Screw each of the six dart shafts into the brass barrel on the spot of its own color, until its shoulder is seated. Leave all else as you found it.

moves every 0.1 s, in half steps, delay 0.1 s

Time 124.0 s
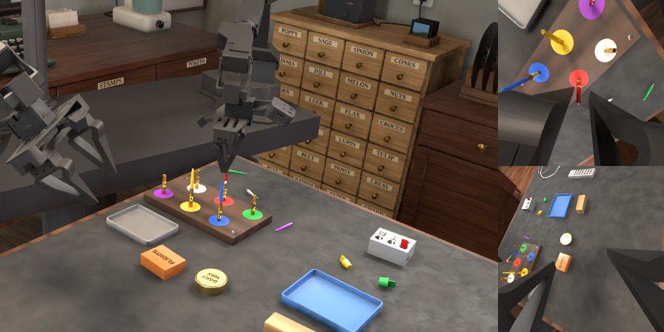C524 R459597443563577501481517403066 L498624524504600502501498600020

L502468490485370504500
L501466492485370504496
L501466492485372504500
L501466492485380504500
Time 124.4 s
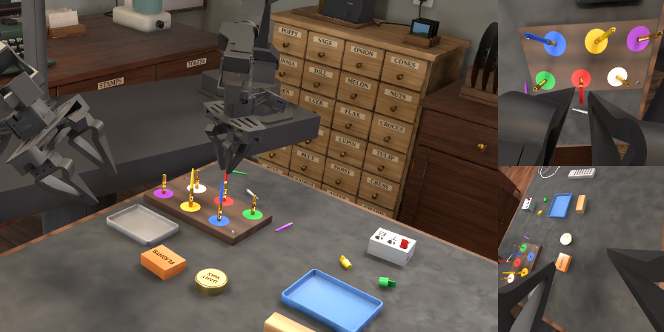C524 R459597443563577501481517403066 L499625523504600500431502572016

L501466492487414504500
hold
hold
hold
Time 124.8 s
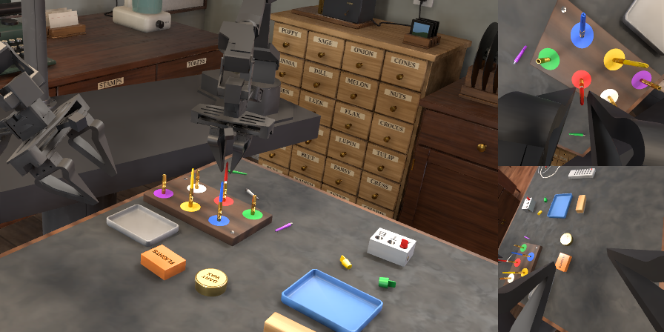C524 R459597443563577501481517403066 L499624523503600499403503525016

L499466494492498501500
hold
hold
L499466494494546499484
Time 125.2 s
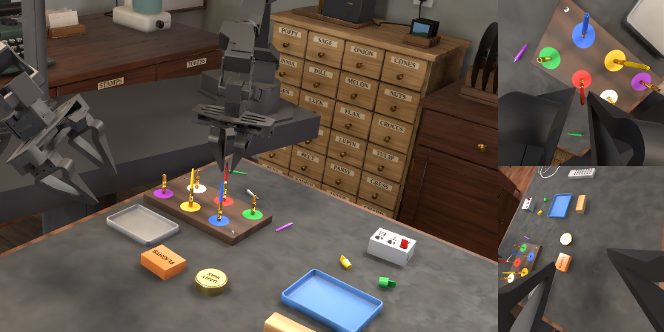C524 R459597443563577501481517403066 L499624523503600499403503524016

L501466494494594499500
L501468492496634497500
L505468493498642498500
L505468493498642498500
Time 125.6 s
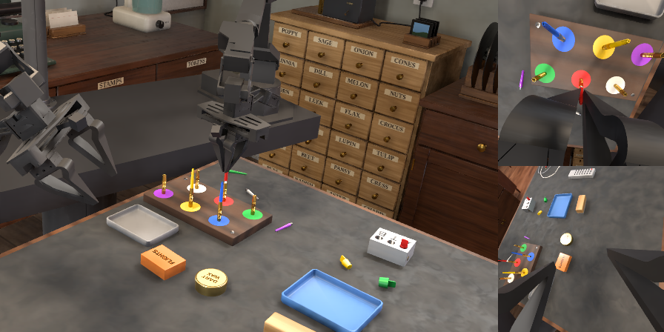C524 R459597443563577501481517403066 L498624523503600499430503571004

L505468493498642498500
L506468491498642498500
L506470491498642498500
L506470491498642498500
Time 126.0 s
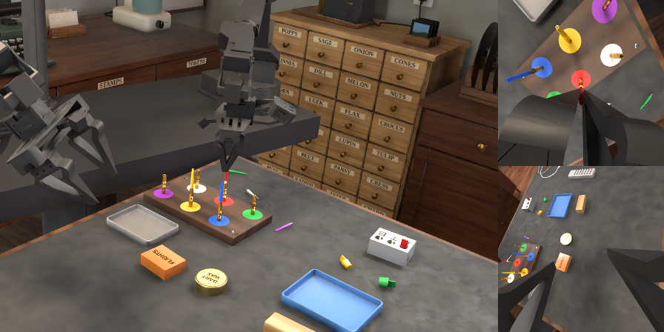C524 R459597443563577501481517403066 L498624523503600500508500600004

L506470491498640498500
L505470493498640498500
L505470493498640498500
L505470493498642498500
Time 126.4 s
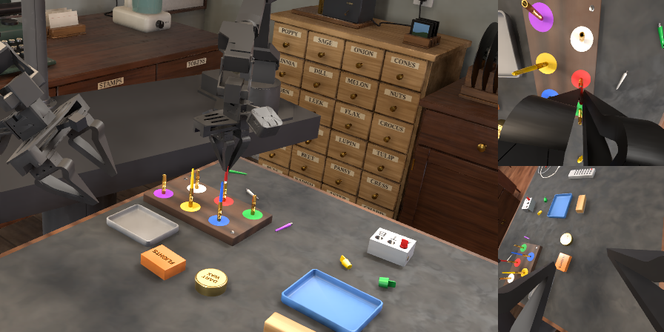C524 R459597443563577501481517403066 L498624523503600499581498559004

L506470491498642498500
L506470491498642498500
L506470491498642498500
L506470491498642498500
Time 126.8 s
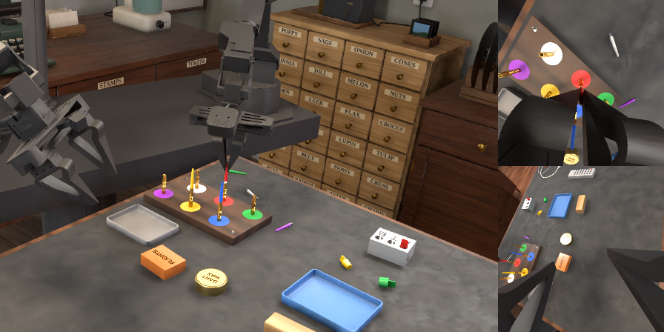C524 R459597443563577501481517403066 L498624523503600499597497477004

L506470491498640498500
L506470491498640498500
L506470491498640498500
L504468490498642498500
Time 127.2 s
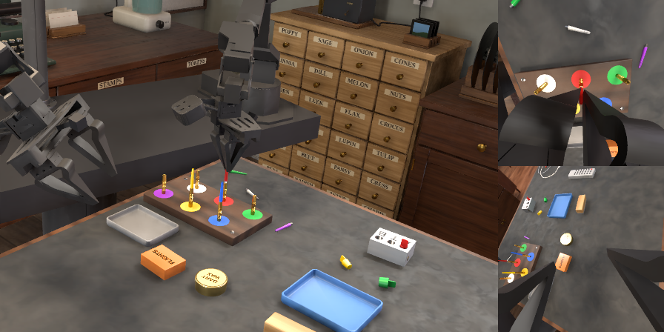C524 R459597443563577501481517403066 L498624523503600500547498412004

L504468490498642498500
L504468490498642498500
L504468490498642498500
L504468490498642498500
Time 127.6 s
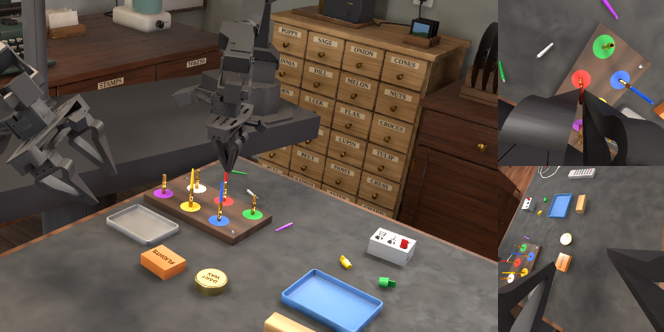C524 R459597443563577501481517403066 L498624523503600500463501407004

L504468490498640498500
L504468490498640498500
L503468492496634497500
L504468490496596499500
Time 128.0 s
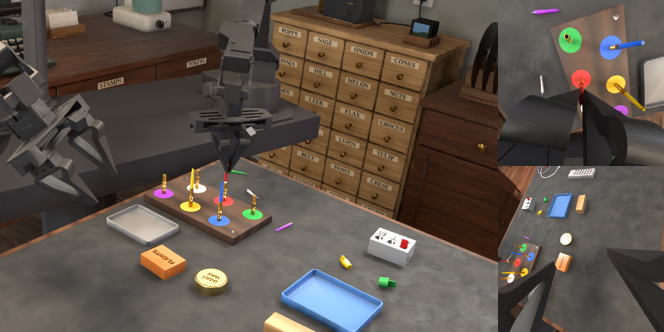C524 R459597443563577501481517403066 L498624523503600500406503466004

L504468490494542501510
L504468490492468501500
L504468490489410502500
L502468490489372502500
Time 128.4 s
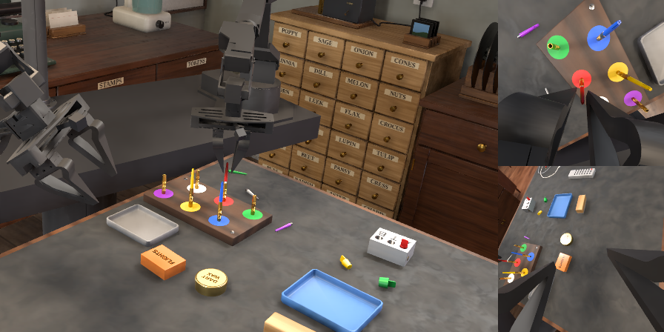C524 R459597443563577501481517403066 L499624523503600500401503483014

L502468490489360504500
L502468490487358504500
L502470490487358504500
L499470492488358502500
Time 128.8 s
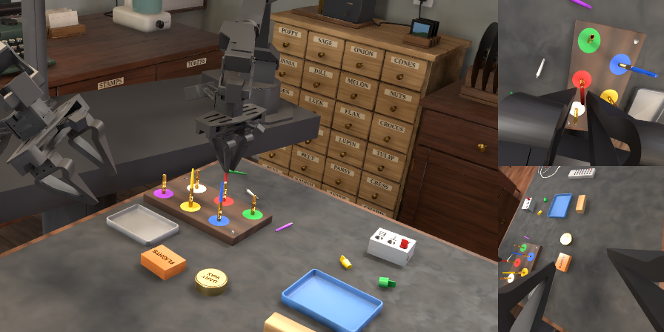C524 R459597443563577501481517403066 L499624523503600500446502416014

L499472492489358502500
L499472492489358502500
L499472492489358504500
L500472490487358504500
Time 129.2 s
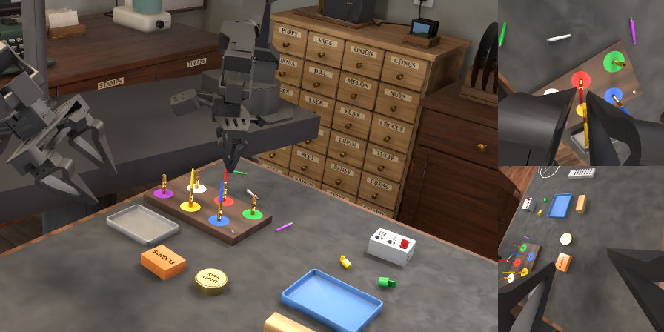C524 R459597443563577501481517403066 L499624523503600500528499404014

L500472490487358504500
L500472490487358504500
L499472492489358504500
L501472492489358504500
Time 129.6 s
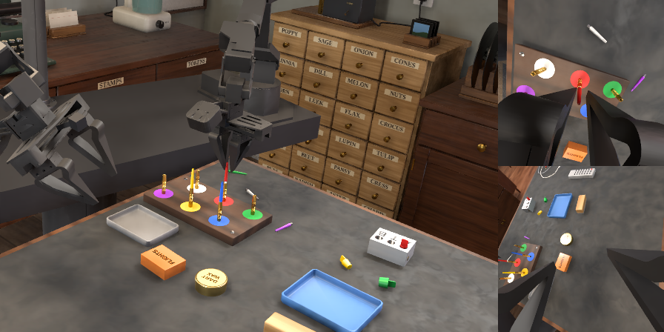C524 R459597443563577501481517403066 L499624523503600500591497458014

L501472492489358504500
L501472492489358502500
L501472492489358502500
L499472492489358502500
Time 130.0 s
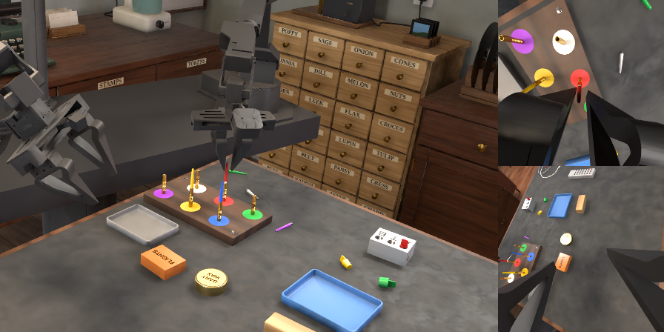C524 R459597443563577501481517403066 L499624523503600500591497541014

L499472492489358504500
L500472490489358504500
L500472490489358504500
L500472490489358502500
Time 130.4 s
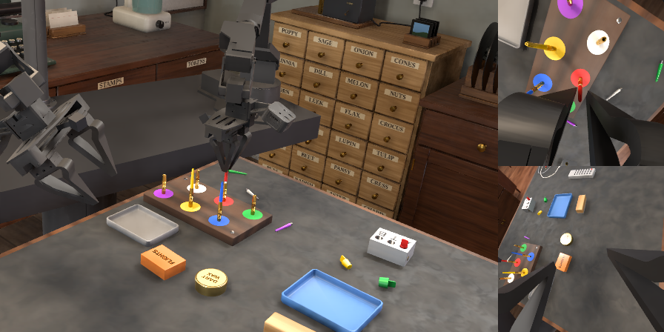C524 R459597443563577501481517403066 L499624523503600500530499596014

L500472490489358502500
L500472490489358502500
L500474490489358502500
L500474490488358502500
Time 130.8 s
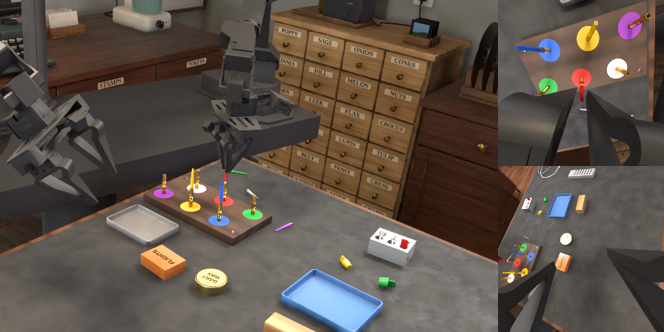C524 R459597443563577501481517403066 L499624523503600500447502585014

L500474490489366502500
L500474490489406502500
hold
hold
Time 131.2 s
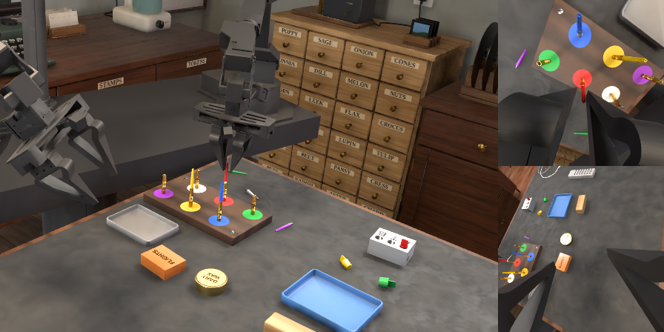C524 R459597443563577501481517403066 L499624523503600500405503530014

L500474490492496501500
hold
hold
L499474492494546499486
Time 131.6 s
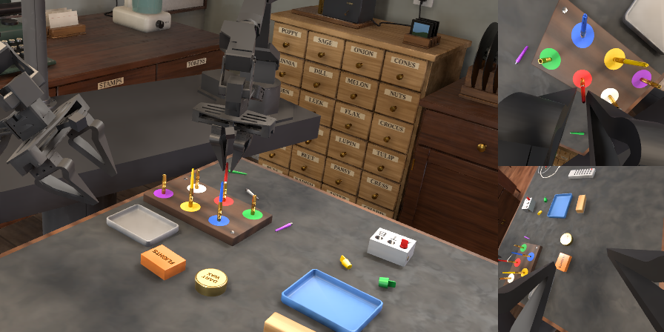C524 R459597443563577501481517403066 L499624523503600500404503527014

L499474492496594499500
L499474492496632497500
L504474490498640498500
L504474490498640498500
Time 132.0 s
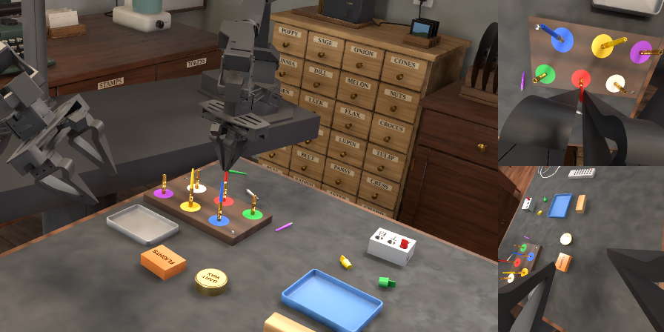C524 R459597443563577501481517403066 L498624523503600500432502573004

L504474488498642498500
L504474488498640498500
L504474488498642498500
L504474490498640498500
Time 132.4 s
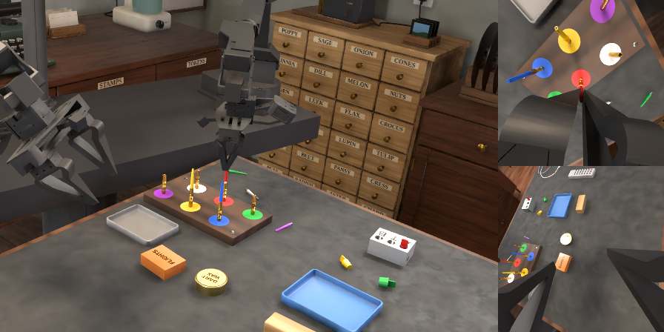C524 R459597443563577501481517403066 L499624523503600500510500599004

L504474490498642498500
L504474490498642498500
L504474490498642498500
L504474490498640498500
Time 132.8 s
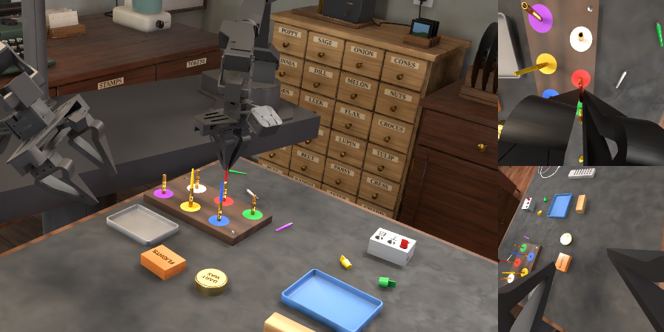C524 R459597443563577501481517403066 L499624523503600500582498557004

L504474490498640498500
L504474490498640498500
L504474490498642498500
L504474490498642498500
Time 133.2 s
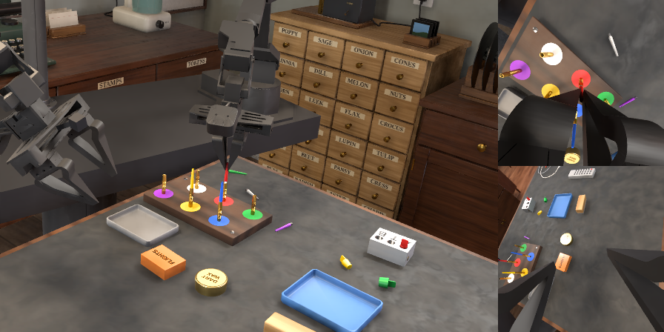C524 R459597443563577501481517403066 L498624523503600500597497476004

L504474490498642498500
L504474490498640498500
L504474490498640498500
L506474491498640498500
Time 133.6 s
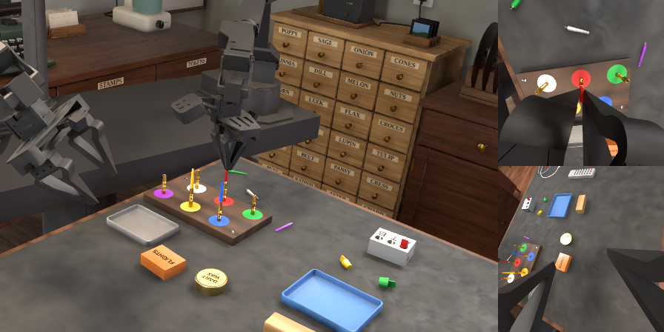C524 R459597443563577501481517403066 L498624523503600500546498411004

L506474491498640498500
L505474493498642498500
L505474493496640497500
L505474493496642497500
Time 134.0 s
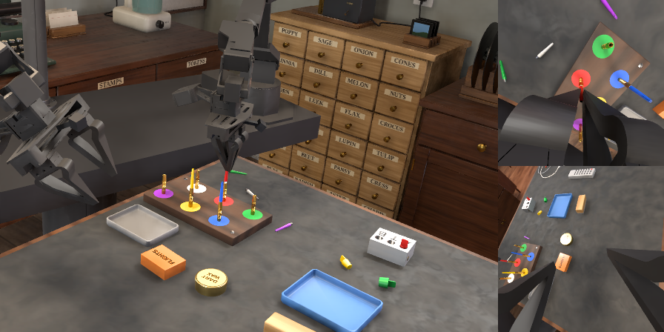C524 R459597443563577501481517403066 L498624523503600500463501407004

L505474493496640497500
L503474492498642498500
L504474490498632498500
L504474490496594499500
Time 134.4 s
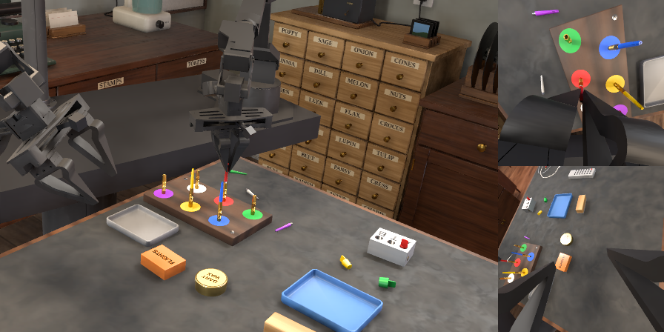C524 R459597443563577501481517403066 L498624523503600500406503467004

L504474490494540499510
L504472490492468501500
L504472490489410502500
L504472490489374504500
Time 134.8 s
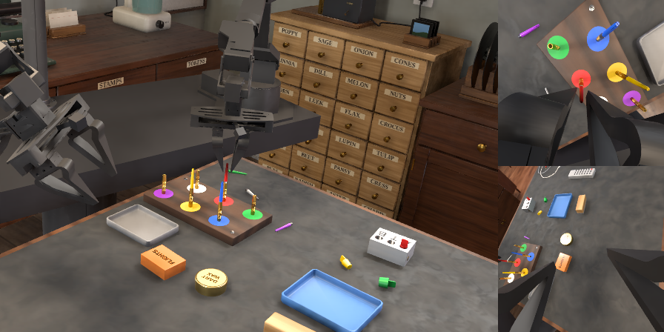C524 R459597443563577501481517403066 L499624523503600500402503483014

L503472492489362504500
L503474492489358504500
L501474492489356504500
L499474492489358504500
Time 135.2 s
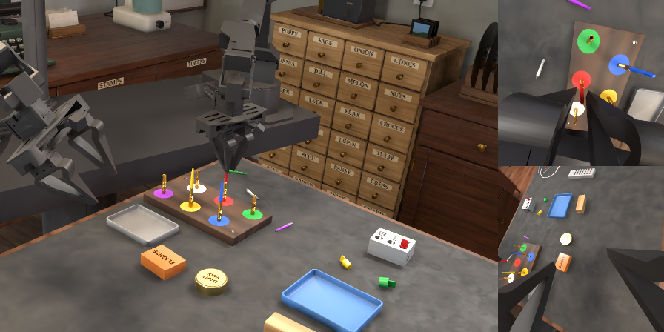C524 R459597443563577501481517403066 L499624523503600500446501416014

L499474492489358504500
L499474492489358502500
L499474492489358502500
L499474492489358502500
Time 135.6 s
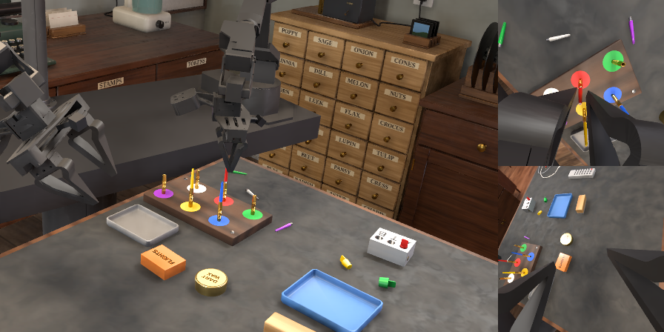C524 R459597443563577501481517403066 L499624523503600500538498408014

L499472492489358504500
L499472492489358504500
L499472492489358504500
L499472492489358504500
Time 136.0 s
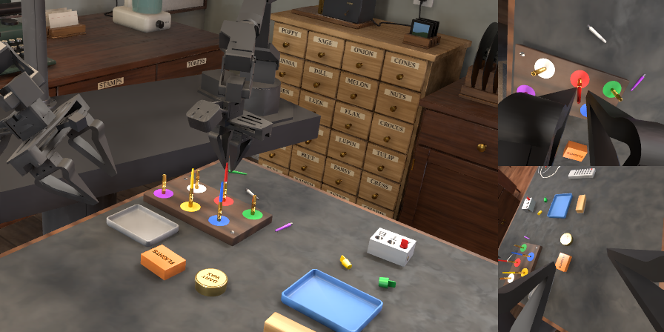C524 R459597443563577501481517403066 L499624523503600500591497458014

L499472492489358504500
L499472492489358504500
L499472492489358502500
L499474492489358502500
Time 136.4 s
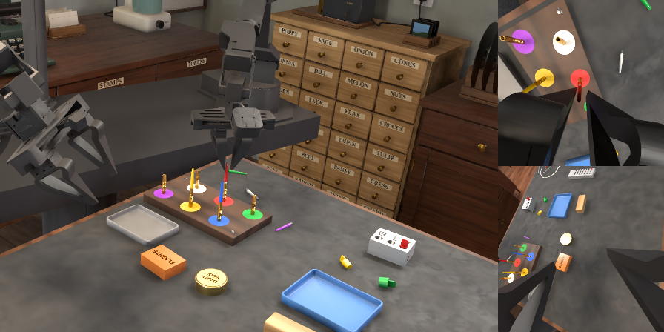C524 R459597443563577501481517403066 L499624523503600500591497541014

L501474492489358502500
L499474492489360504500
L499474492489358504500
L499474492489358504500
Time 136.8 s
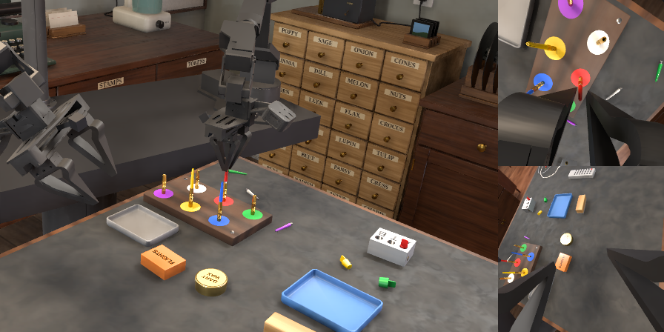C524 R459597443563577501481517403066 L499624523503600500530499596014

L499474492489358502500
L499474492489358502500
L500474490489358502500
L499474492489358502500
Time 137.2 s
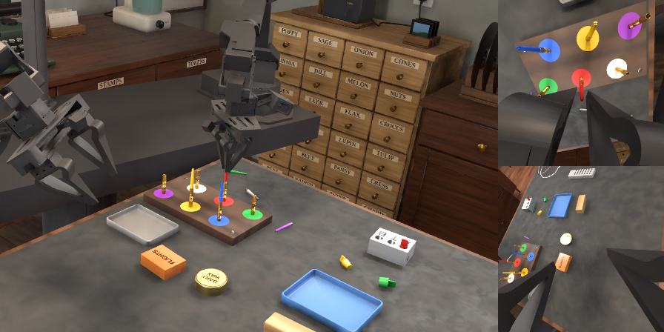C524 R459597443563577501481517403066 L499624523503600500447502585014

L499476492489366502500
L499476492489406502500
L499476492492452501500
hold
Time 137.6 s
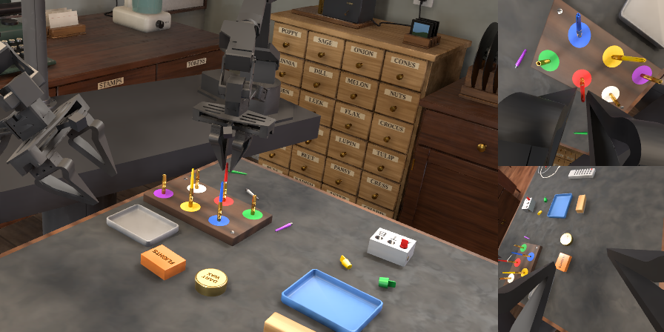C524 R459597443563577501481517403066 L499624523503600500405503530014

hold
L499476492494546499487
L499474492496594499500
L501476492496632497500
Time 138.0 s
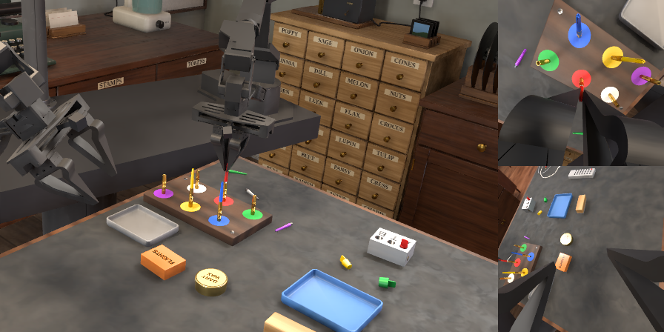C524 R459597443563577501481517403066 L498624523503600500408503540004

L504476490498638498500
L504476490498640498500
L504476490498640498500
L504476490498642498500
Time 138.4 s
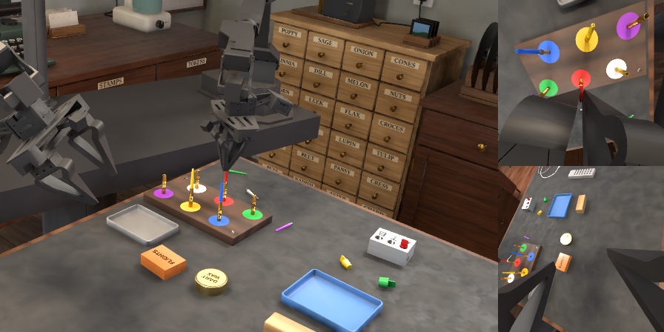C524 R459597443563577501481517403066 L498624523503600500468501595004

L504476490498642498500
L504476490498642498500
L504474490498640498500
L504474490498640498500
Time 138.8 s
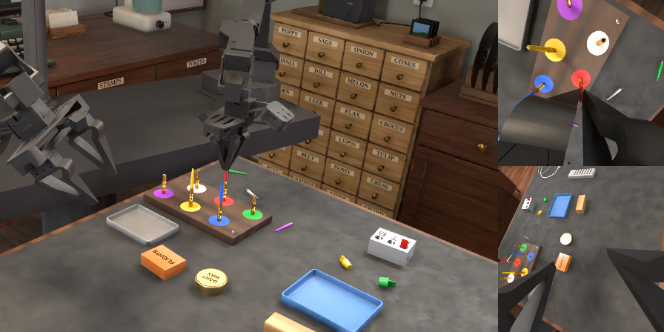C524 R459597443563577501481517403066 L499624523503600499551499586004

L504474490498640498500
L503474492498640498500
L503474492498642498500
L503474492498642498500
